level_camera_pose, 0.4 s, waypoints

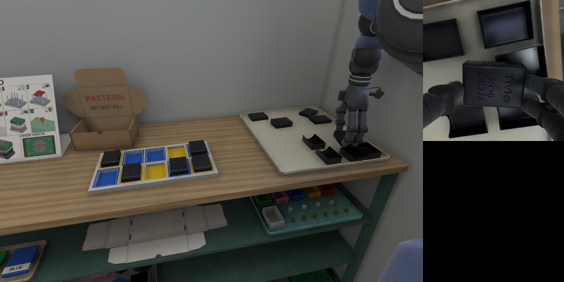R 450 422 773, 0 100 1, -7 1 -100, 72, tips 0 -48 176, 15 46 178, -15 47 178. Base. Camera 498, -1 49 87, 100 2 0
R613605443500600501493501400072t500500500i500500500m500500500 B500500500

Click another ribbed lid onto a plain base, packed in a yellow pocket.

R612607432500600500524500403057t500528494i500479496m500478497
